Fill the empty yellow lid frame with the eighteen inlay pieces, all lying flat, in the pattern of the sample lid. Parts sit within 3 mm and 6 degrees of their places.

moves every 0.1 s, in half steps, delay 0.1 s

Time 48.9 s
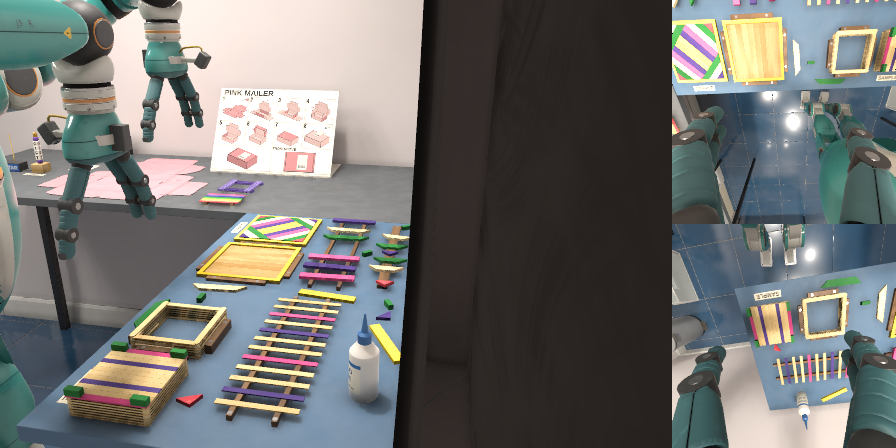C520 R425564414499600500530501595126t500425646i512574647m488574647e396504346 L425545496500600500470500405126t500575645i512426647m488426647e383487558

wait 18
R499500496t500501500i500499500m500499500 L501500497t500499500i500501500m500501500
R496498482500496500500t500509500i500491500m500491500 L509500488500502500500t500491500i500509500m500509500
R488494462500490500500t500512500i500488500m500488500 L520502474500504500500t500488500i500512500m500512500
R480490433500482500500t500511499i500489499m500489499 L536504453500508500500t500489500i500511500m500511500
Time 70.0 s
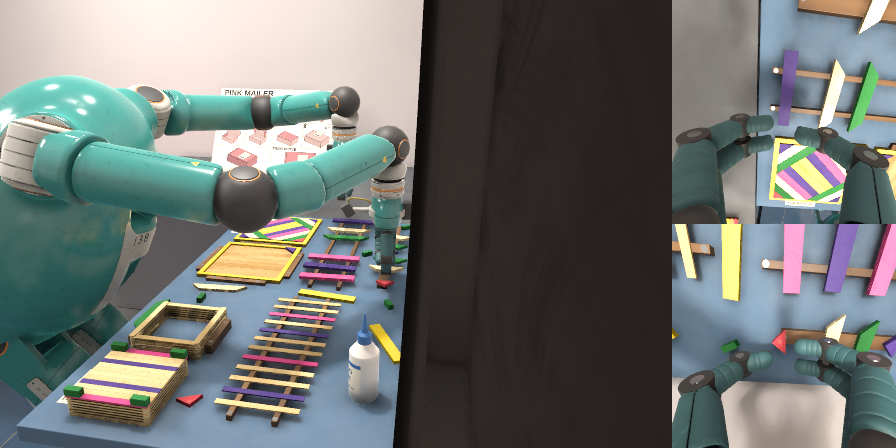C520 R523611481500600500510500600021t500480630i512518631m488518631e467560432 L505601569500600500484500401020t500519629i512482631m488482631e452557620

hold
hold
hold
hold
R493510498
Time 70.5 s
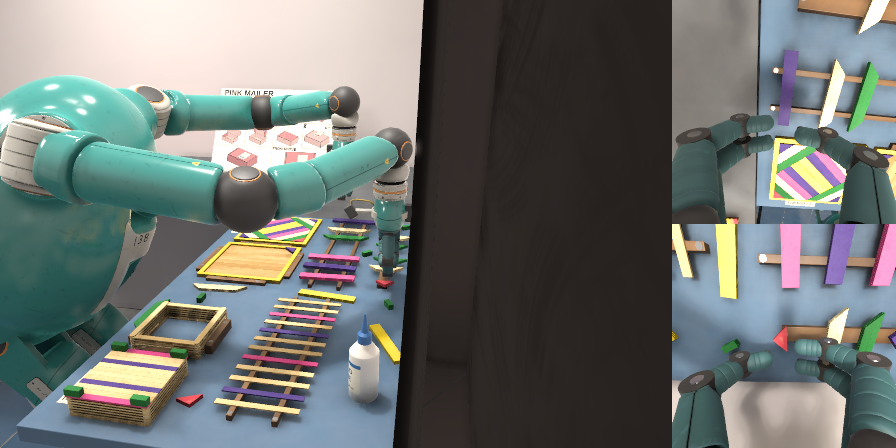C520 R524612481500600500512500599021t500480630i512518631m488518631e467560433 L505601569500600500484500401020t500519629i512482631m488482631e452557620

R488520496
R490528495500502500500
R497528497
R500522500
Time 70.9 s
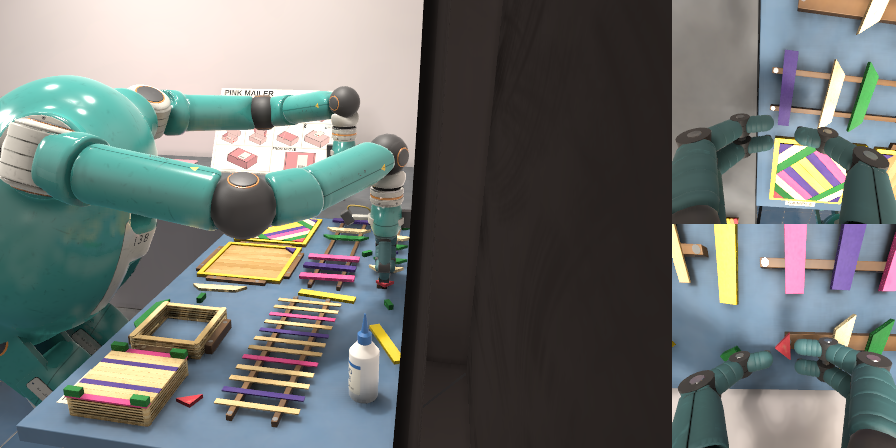C520 R522615480500600500513500599021t500480630i512518631m488518631e466562431 L505601569500600499484500401020t500519629i512482631m488482631e452557620

R501512502
hold
hold
hold
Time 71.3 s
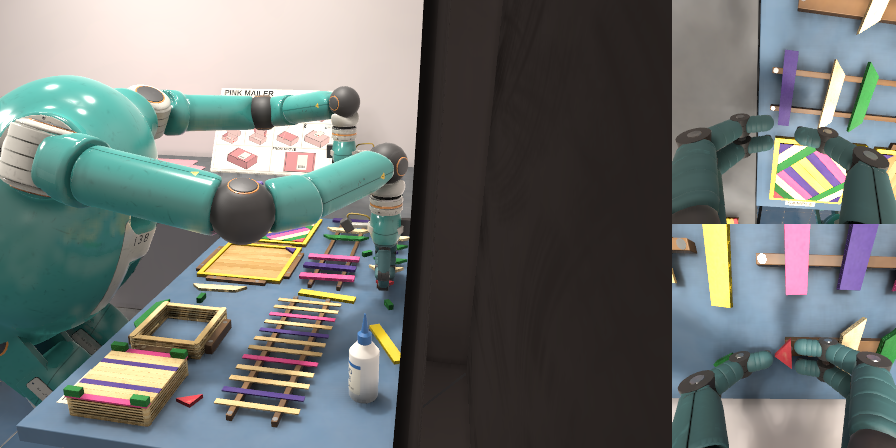C520 R522619480500600500513500599021t500480630i512518631m488518631e466564431 L505601569500600500484500401020t500519629i512482631m488482631e452557620

Rt500507500i500494500m500494500
hold
Ri500494500m500494500
Rt500501500
Rt500501498i500498498m500498498
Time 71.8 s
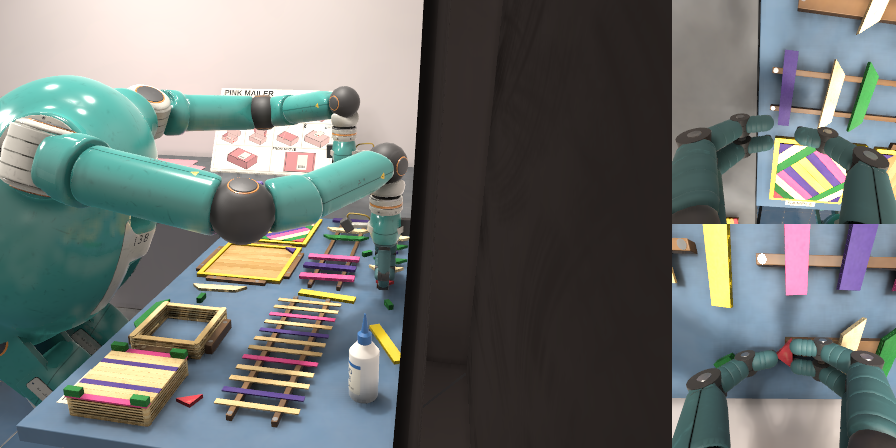C520 R522618480500600500513500599011t500485631i512513632m488514632e466564431 L505601569500600500484500401020t500519629i512482631m488482631e452557620

Rt500503497i500498498m500497498
R494494500500498500500m500498498
R486480503500494500500t500504498i500497499m500497499
R462470507500486500500
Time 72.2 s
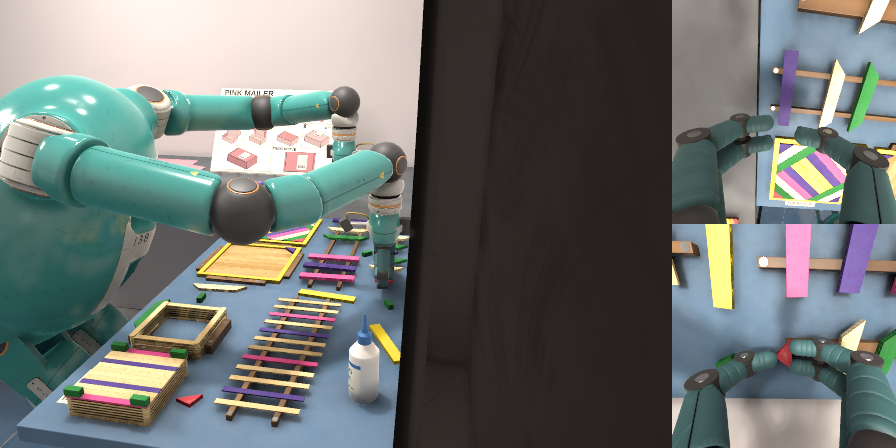C520 R521618480500600500512500599011t500485630i512513631m488513631e466564431 L505601569500600499484500401020t500519629i512482631m488482631e452557620

R427468516500474500500
R402478518500464500500
R397486520500460500500
R393494522498460501500
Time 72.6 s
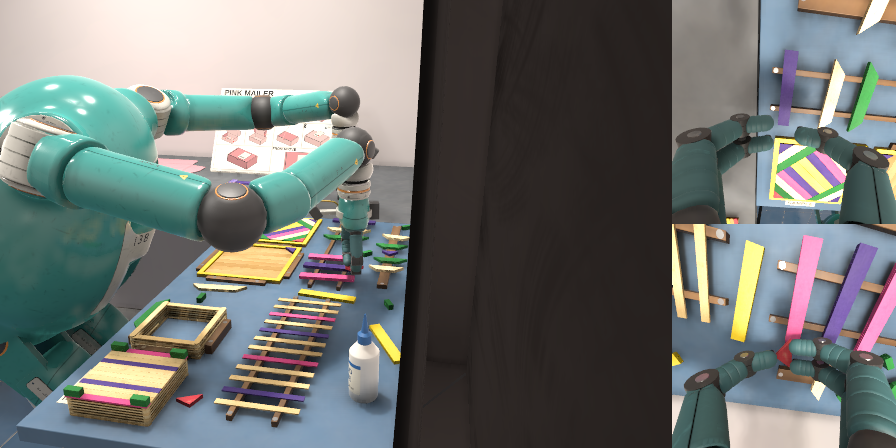C520 R505612484501600500491500600011t500485630i512513631m488513631e464563423 L505601569500600499484499401020t500519629i512482631m488482631e452557620

R391500522498460501500e489504476
R391508522499460503500
R395512521501460502500
R405514519501462502500
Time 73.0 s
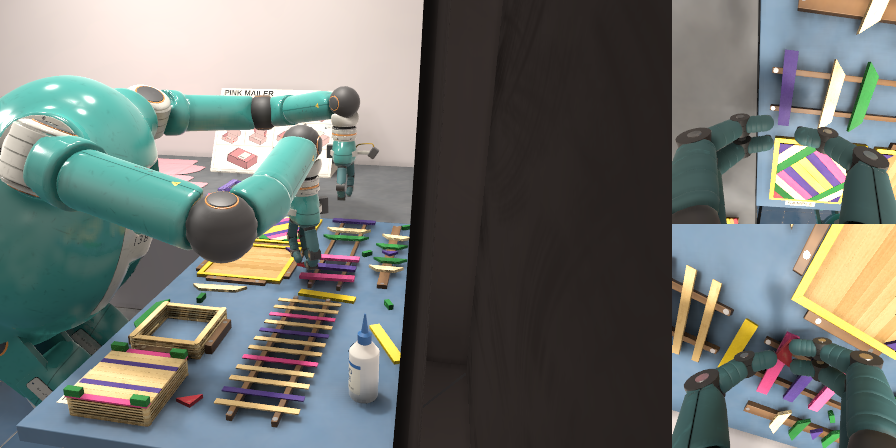C520 R482612488501600500462501593011t500485630i512513631m488513631e461565418 L505601569500600499484499401020t500519629i512482631m488482631e452557620

R424516515499470503500e500498500
R451516511499482503500e504484499
R477512506501492502500e502488499
R490510502
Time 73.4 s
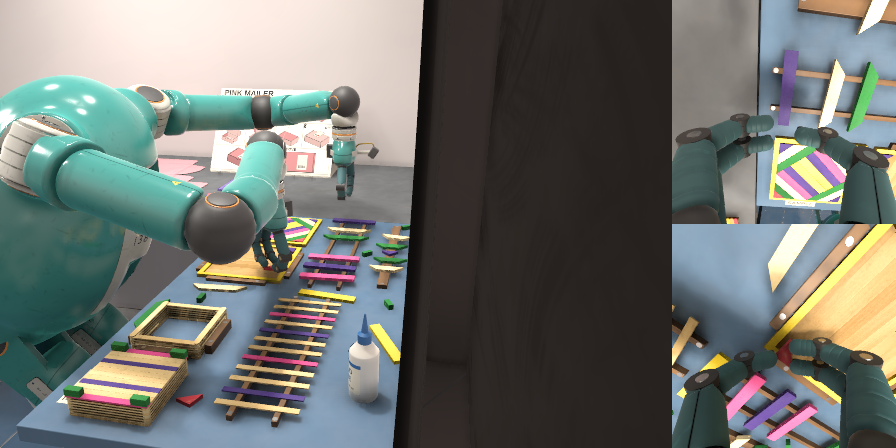C520 R468615491501600500446501584011t500485630i512513631m488513631e461565417 L505601569500600499484500401020t500519629i512482631m488482631e452557620

hold
R500502500500500500500
hold
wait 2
R505504502
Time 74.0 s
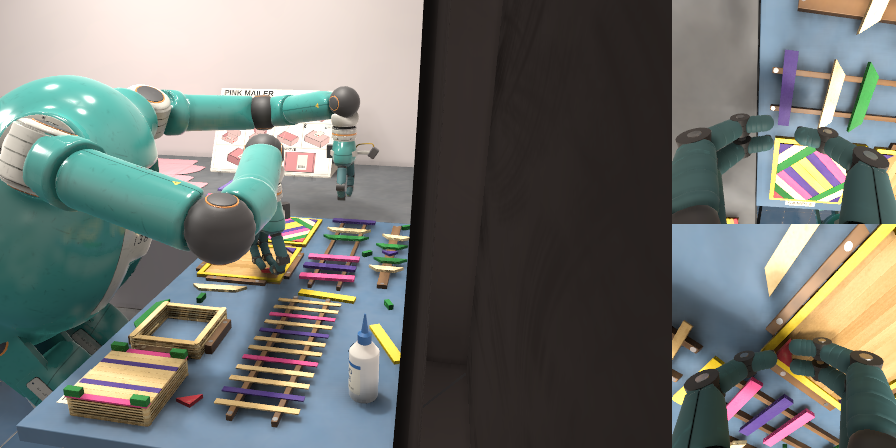C520 R467616491500600500445500584011t500485630i512513631m488513631e461565417 L505601569500600500484500401020t500519629i512482631m488482631e452557620

R508510504499502503500
R505514502
R503516501
R505510496
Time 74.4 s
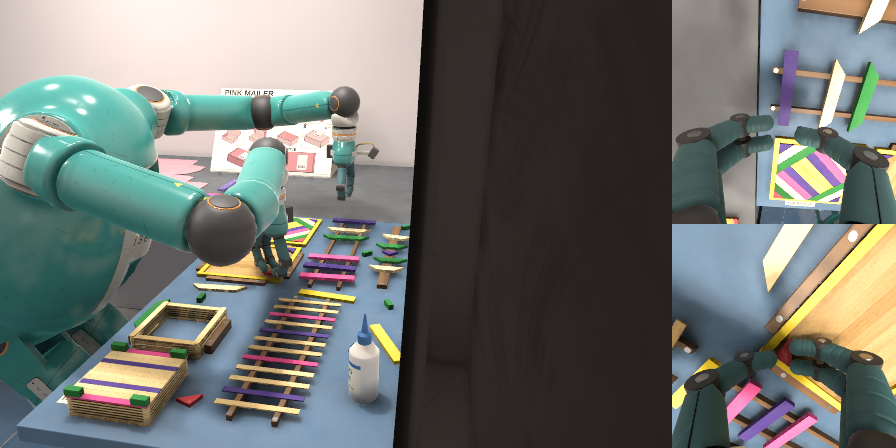C520 R468618492499600499446500584011t500485630i512513631m488513631e461566418 L505601569500600500484500401020t500519629i512482631m488482631e452557620

R505504492
R504500492
hold
hold
